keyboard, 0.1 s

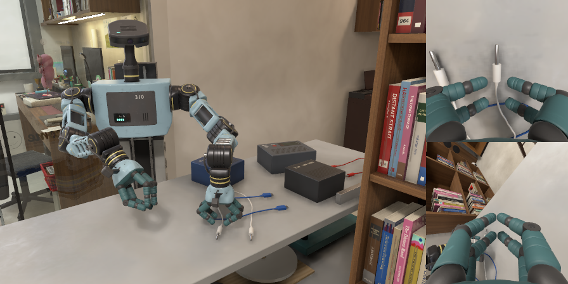R -183 421 801, 60 66 -46, -74 67 -2, 0, tips 19 -8 131, 19 8 131, -19 8 131, -19 -8 131. L 13 543 894, 0 100 0, -98 0 20, 26, tips 19 21 109, 19 -21 109, -19 -21 109, -19 21 109. Base. Camera 559, -1 30 95, 100 2 0

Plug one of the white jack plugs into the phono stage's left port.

L> f6
